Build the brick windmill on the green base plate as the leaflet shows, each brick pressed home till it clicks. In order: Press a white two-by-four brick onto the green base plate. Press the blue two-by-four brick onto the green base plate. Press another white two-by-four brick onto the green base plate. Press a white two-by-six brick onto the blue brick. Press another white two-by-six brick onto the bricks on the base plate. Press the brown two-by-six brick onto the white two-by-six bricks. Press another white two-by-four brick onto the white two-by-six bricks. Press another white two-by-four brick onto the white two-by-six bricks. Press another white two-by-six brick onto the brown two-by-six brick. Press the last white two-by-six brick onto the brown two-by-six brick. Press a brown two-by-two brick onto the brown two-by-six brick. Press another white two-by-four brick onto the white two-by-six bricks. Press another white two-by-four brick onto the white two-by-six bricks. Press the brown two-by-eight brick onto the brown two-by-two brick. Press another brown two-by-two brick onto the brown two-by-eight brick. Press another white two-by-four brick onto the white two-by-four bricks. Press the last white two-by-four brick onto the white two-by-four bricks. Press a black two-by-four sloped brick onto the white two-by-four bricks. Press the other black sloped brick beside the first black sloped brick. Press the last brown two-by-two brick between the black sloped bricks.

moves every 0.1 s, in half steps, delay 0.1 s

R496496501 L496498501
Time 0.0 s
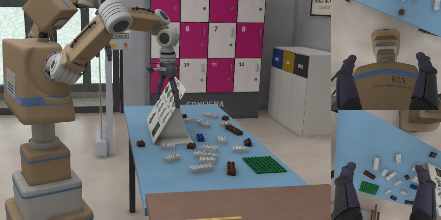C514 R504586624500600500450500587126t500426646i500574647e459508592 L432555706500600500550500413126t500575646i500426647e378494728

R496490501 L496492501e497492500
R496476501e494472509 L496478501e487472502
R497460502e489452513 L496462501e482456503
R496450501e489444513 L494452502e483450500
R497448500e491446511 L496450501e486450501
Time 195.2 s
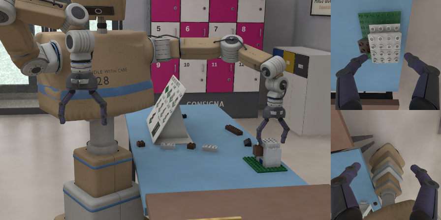C514 R441584543500600500400500507110t500437646i500563646e388499534 L611630641500600500598500520102t500560646i500441647e569540671

L498452521500482500500t500509500
L501458542500470500500t500502500i500497500
L502472560500458500500
L503486569500452500500
L503494572500448500500
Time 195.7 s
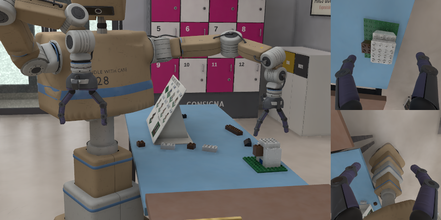C514 R441584543500600500400500507110t500437646i500563646e388499534 L611622649500600500591500541126t500575646i500426646e569536680

L503498572500446500500
L503498572501446502500
L505500571501448502500
L503506569500448500500
L502518568502448499500
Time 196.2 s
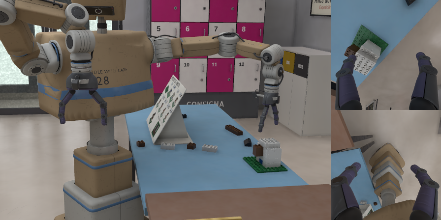C514 R441584543500600500400500507110t500437646i500563646e388499534 L614622669500600500560501580126t500575646i500426647e568538693

L503530565502446499500
L504540556500446500500
L502546548500448500500
L501548542500452500500
L500544534499456498500
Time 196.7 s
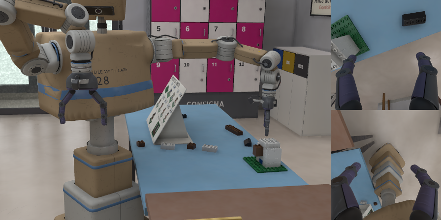C514 R441584543500600500400500507110t500437646i500563646e388499534 L615633686499600500510500600126t500575646i500426647e567545700

L499530526500468497500
L499516516502480499500
L497506507
hold
hold
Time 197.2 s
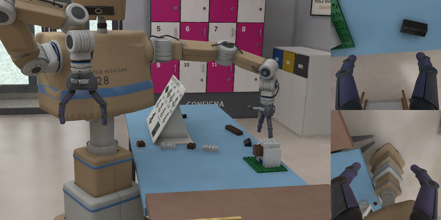C514 R441584543500600500400500507110t500437646i500563646e388499534 L616640691500600500488500599126t500575646i500426647e567548701

hold
hold
hold
L497496500
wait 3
B498502504
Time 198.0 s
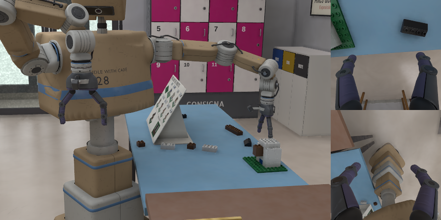C514 R441584543500600500400500507110t500437646i500563646e388499534 L616640691500600500489500599126t500575646i500426647e567548701

B490506518
L497498502 B480512536
B472517551
B467519559
B467518558
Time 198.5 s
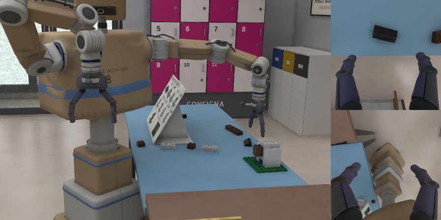C514 R450584555500600500400500495110t500437646i500563646e401499541 L607640723500600500477500597126t500575646i500426647e555548732

B471517552
B479513539
B489507520
hold
hold
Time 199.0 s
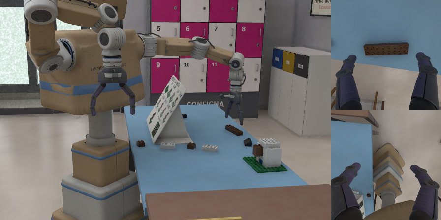C514 R460584571500600500402500481110t500437646i500563646e412500548 L592640759500600500464500593126t500575646i500426647e542548755

hold
hold
hold
hold
hold
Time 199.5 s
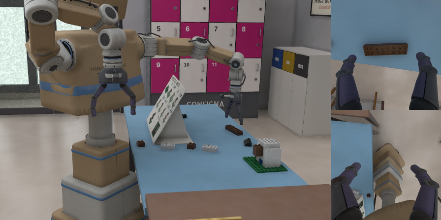C514 R460584571500600500402500481110t500437646i500563646e412499548 L592640758500600500464500593126t500575646i500426647e542548755

L502520499
L504544499
L502548499
L499538498
L497524500
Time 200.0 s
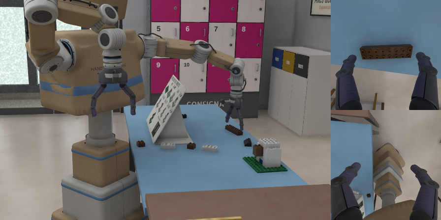C514 R460584570500600500402500482110t500437646i500563646e411499548 L593649758499600500464500593126t500575646i500426647e544555749

L497510500
L496502501
L497498500
hold
hold
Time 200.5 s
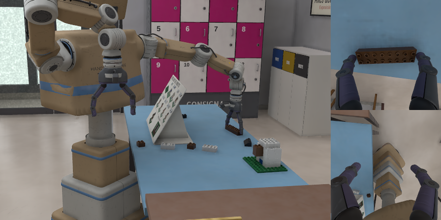C514 R460584570500600500402500482110t500437646i500563646e411499548 L593652758500600500464500593126t500575646i500426647e544556748

hold
hold
L496494501
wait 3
Lt500495500i500505500
hold
Lt500495500i500505500
Lt500494502i500509503
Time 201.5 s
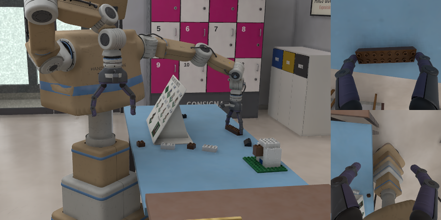C514 R460584570500600500402500482110t500437646i500563646e411499548 L593652758500600500464500593125t500571646i500429646e544556749

Lt500479505i500533506
Lt500464505i500555502
L494486499t500459503i500562498
L496472498t500458502i500561497
L495450486
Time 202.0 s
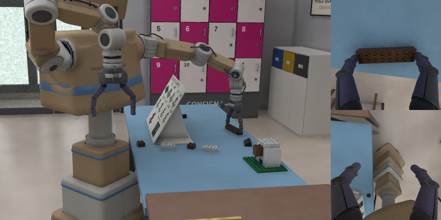C514 R460584570500600500402500482110t500437646i500563646e411499548 L593649758500600500464500593120t500569647i500432648e544554750

L493432466500498500500
L489428444i500562497
L487436421500496500500
L486448406500496500500
L487454401498496501500e515472477
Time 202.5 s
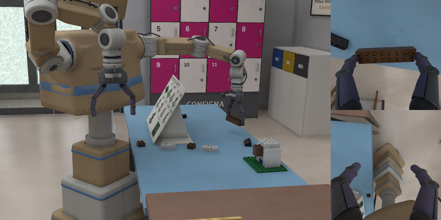C514 R460584570500600500402500482110t500437646i500563646e412499548 L591633741501600501461500592120t500569647i500432648e542546755

L489456399498494501500e519464464
L487456401e520462456
L485456405501496502500e521466455
L486460416500494500500e518472450
L489468431498496501500e514476458
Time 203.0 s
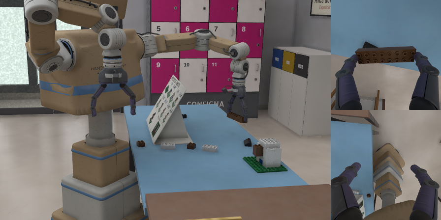C514 R460584570500600500402500482110t500437646i500563646e412499548 L588622715501600501457500590120t500569647i500432648e547536745

L493476453498498501500e511488465
L494484472
hold
hold
hold
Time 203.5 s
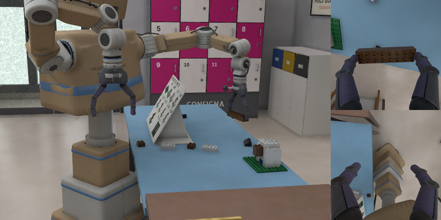C514 R460584570500600500402500482110t500437646i500563646e412499548 L587619709500600500456500590120t500569647i500432648e548534741

hold
hold
hold
L497498500
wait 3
B502498496
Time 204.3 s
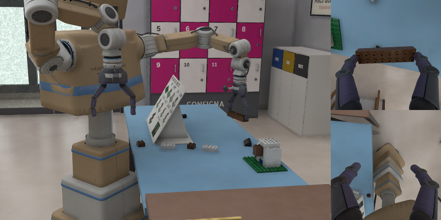C514 R460584570500600500402500482110t500437646i500563646e411499548 L588620709500600500456500590120t500569647i500432648e548534741

B510493482
B519486464
L500496493 B527479449
B531475442
B531475441
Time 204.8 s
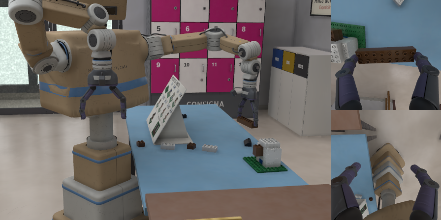C514 R452584556500600500400500493110t500437646i500563646e403500542 L595620679500600500467500594120t500569647i500432648e557534719

B528478446
B521483459
B511491479
hold
hold
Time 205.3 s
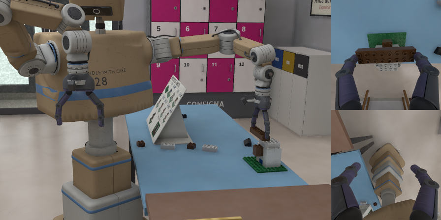C514 R439584541500600500400500508110t500437646i500563646e386499533 L598619641500600500481500598120t500569647i500432648e568534684

hold
hold
hold
hold
hold
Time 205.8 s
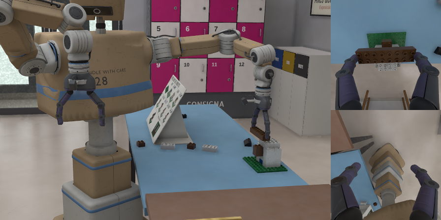C514 R439584542500600500400500508110t500437646i500563646e387499533 L598620642500600500481500598120t500569647i500432648e568534683

hold
hold
L496498501
L493512500
L490526503
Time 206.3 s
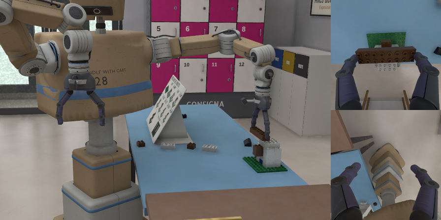C514 R439584542500600500400500508110t500437646i500563646e387499533 L598621642500600500481500598120t500569647i500432648e568535683

L492530503
L497528502
L500520500502500499500
L500514500
hold
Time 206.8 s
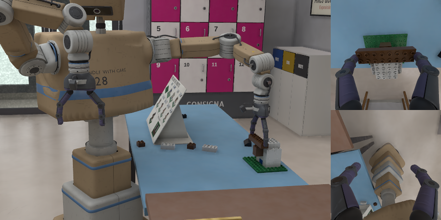C514 R439584542500600500400500508110t500437646i500563646e387499533 L598629642500600501481499598120t500569647i500432648e569539682

L498500501
hold
L497496502
hold
hold
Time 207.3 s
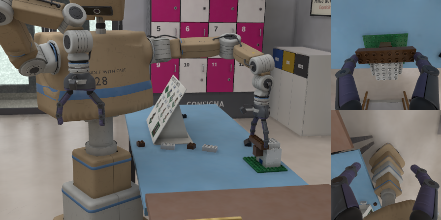C514 R439584542500600500400500508110t500437646i500563646e387499533 L598629643500600501481499598120t500569647i500432648e569539682

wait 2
L498498501498498501500
L500500500
L498500501
L497502500
L497504500
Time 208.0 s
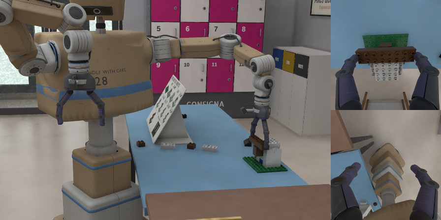C514 R439584542500600500400500508110t500437646i500563646e387499533 L598630643500600500480500598120t500569647i500432648e569539682

L497506500
L497512500
L498518501
L497520502
L497526502
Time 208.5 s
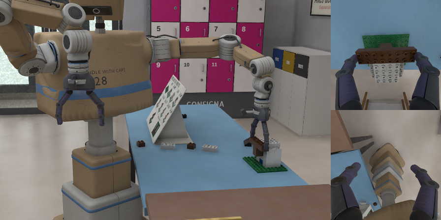C514 R439584542500600500400500508110t500437646i500563646e387499533 L598631642500600500480500598120t500570646i500433648e569540681

L497526502
hold
L498508504
L498498504
L497498502
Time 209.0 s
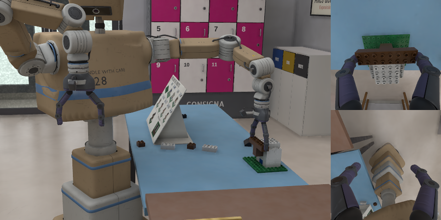C514 R439584542500600500400500508110t500437646i500563646e387499533 L598632642500600500480500598120t500570646i500433648e569541682

hold
hold
hold
R504516505500506500500t500509500i500493500 L497496502t500468504i500547501
R511540512500512500500t500515500i500487500 L497494502t500489503i500516504
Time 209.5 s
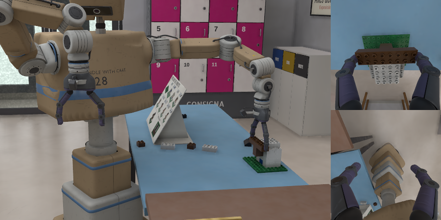C514 R440585542500600500400500510107t500438646i500562646e388500532 L598632642500600500480500598121t500570646i500433648e569541682

R520568517500520500500i500487500 L498490501t500501500i500499500
R529590523499526498500t500507500i500487500 L498486501t500503500i500497501
R534606527499532498500i500487500 L497486500t500504500
R537612527500534497500t500502500i500487500e587568486 L497486500
R538618529500536497500t500505500i500487500 L494482499t500502500i500499500
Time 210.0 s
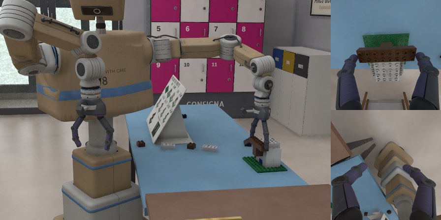C514 R448610548499600500406499534073t500452646i500541646e406513527 L598630642500600500480500598126t500575646i500429648e569540682

R537614527499534498500t500508500i500489500 L489472498i500499499
R534604527499532498500t500509500i500495500 L469446491i500498499e497468510
R530594525500528497500t500511500i500496500 L444422481t500499500i500498499e493448507
R520570517500520497500t500503500i500495500 L418418468500502500500e491444501
R511542509499514498500t500513498i500478495 L400428464e490444493
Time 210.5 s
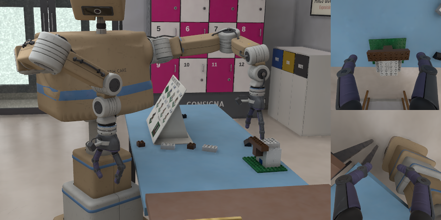C514 R457637555499600501418499558050t500464646i500531646e423534528 L588616638500600500481500598126t500575646i500427647e567530685

R505520504t500505500i500499500 L390432461501502502500e486438481
Rt500501501i500503501 L389436460501502502500e485442469
Rt500498501i500511502 L388436458501502502500e482442461
L389438460e478440456
R498498501t500501500 L389438460500502503500e473442453
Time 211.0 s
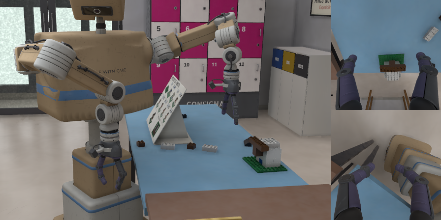C514 R458640555499600500420500560045t500468646i500530646e425536529 L559599627501600500482500598126t500575646i500427647e563514679

L392440460e464436450
L399442462501502502500e459438451
L410450469501502502500e464454454
L430462475e473468466
L455474483500502503500
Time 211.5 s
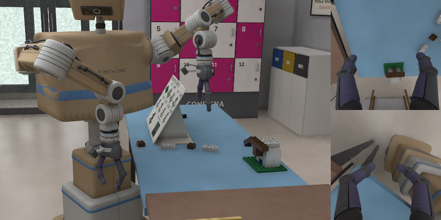C514 R458640555500600500420500560045t500469646i500531646e425536529 L537586619502600500484500599126t500575646i500427647e554501669

L477486492
R498498501
L497498502
hold
hold
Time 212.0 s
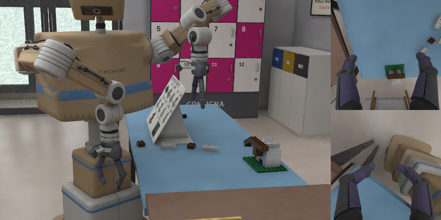C514 R459640555500600500420500560045t500469646i500531646e425536529 L533584617501600500484500599126t500575646i500427647e552499667

B497502505
B493505513
B488510523
B482514533
B477516541
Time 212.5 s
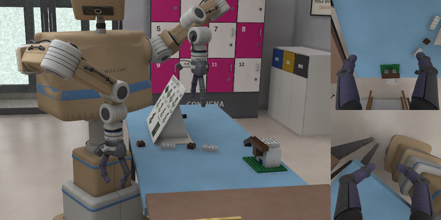C514 R464640562500600500416500555045t500469646i500531646e432536535 L534584630500600500478500598126t500575646i500427647e550499681

B473519549
B468523558
B464525564
B461527570
B459528574
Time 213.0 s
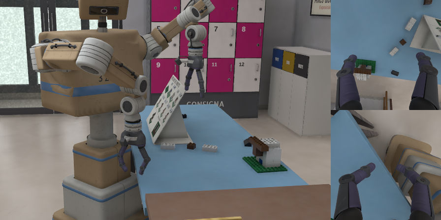C514 R477640592500600500406500535045t500469646i500531646e453536558 L531584673500600500457500590126t500575646i500427647e535499726

B456530578
B454531581
B455531581
B455530580
B454531581
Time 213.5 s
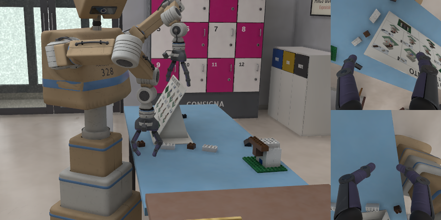C514 R485640631500600500400500509045t500469646i500531646e469536587 L515584723500600500435500576126t500575646i500427647e509499770

B456530577
B459528573
B462526569
B465524563
B469522556
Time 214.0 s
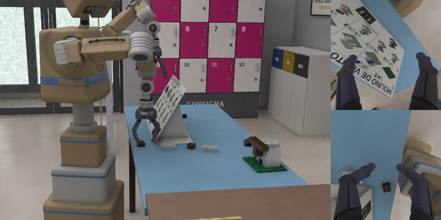C514 R481640671500600499402500481045t500469646i500531646e478536626 L484584768500600500416500554126t500575646i500427647e465499812

B472520550
B477517542
B482513533
B487510524
B492506514
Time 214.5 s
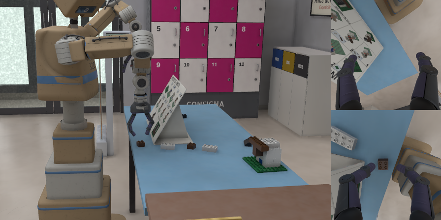C514 R474640694500600499406500465045t500469646i500531646e478536650 L461584790500600500408500540126t500575646i500427647e433499831

hold
hold
hold
hold
hold
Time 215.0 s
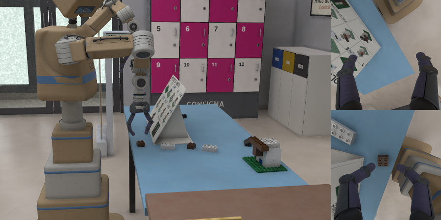C514 R473640695500600500407500464045t500469646i500531646e478536654 L459584791500600500408500539126t500575646i500427647e427499834

R501522509500498500500
R506546518502496499500
R505550514
R500540503
R497528500
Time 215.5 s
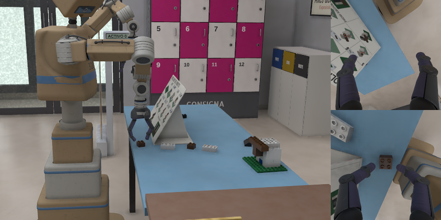C514 R474650698500600500407500462045t500469646i500531646e478544657 L459584791500600500408500539126t500575646i500427647e427499834

R497514500
R499504498
hold
hold
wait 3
R498496501
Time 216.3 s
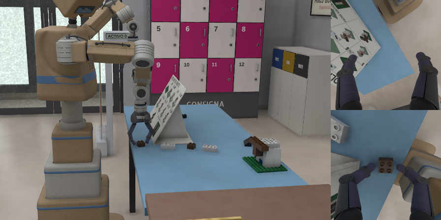C514 R474652698500600500407500462045t500469646i500531646e478546657 L459584791500600500408500539126t500575646i500427647e427499834

hold
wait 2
Rt500505500i500496500
hold
Rt500505500i500496500
Rt500505500i500496500
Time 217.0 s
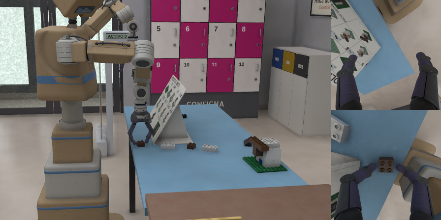C514 R474652698500600500407500462038t500473646i500528646e478546658 L459584791500600500408500539126t500575646i500427647e427499834

Rt500505500i500496500
Rt500505500i500496500
Rt500505500i500496500
Rt500501500i500499500
Rt500512495i500481493
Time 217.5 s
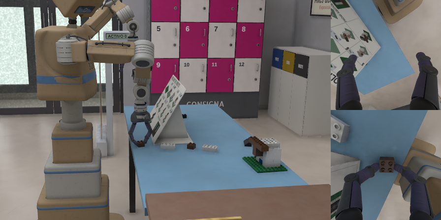C514 R474652698500600500407500462029t500479646i500524647e478546658 L459584791500600500408500539126t500575646i500427647e427499834

Rt500524488i500464482
Rt500532482i500454473
Rt500531483
R498488497
R499470496t500530484
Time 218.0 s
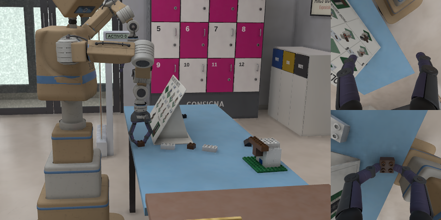C514 R474651698500600500407500462024t500482645i500523645e478545657 L459584791500600500408500539126t500575646i500427647e427499834

R504450482500498500500
R511438457500494500500
R519438427500490500500
R525454408498486501500
R530466394498482501500e479482396
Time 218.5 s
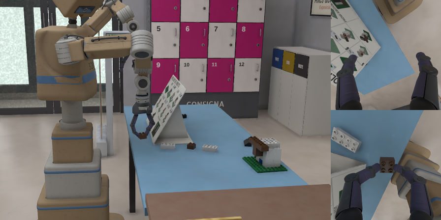C514 R478638687501600500410501457024t500482645i500523645e478536647 L459584791500600500408500539126t500575646i500427647e427499834

R530472389500480500500e469494386
R530474389500480500500e461498392
R530474389498480501500
R532472390497480500500
R530472392497480500500e454502430
